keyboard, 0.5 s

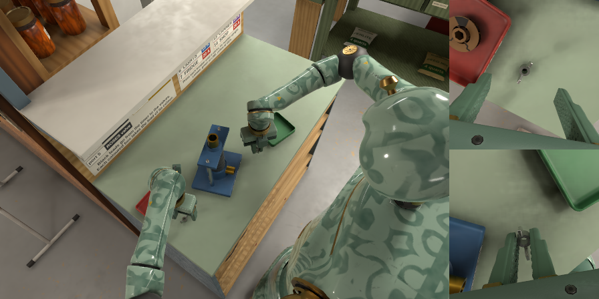R 69 897 554, 0 100 0, 96 0 27, 15. L -178 870 313, -1 100 0, 96 0 -28, 76. Base. Camera 942, -4 85 53, 100 5 0

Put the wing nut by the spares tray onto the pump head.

R> a25 r101 s1 e7 x15
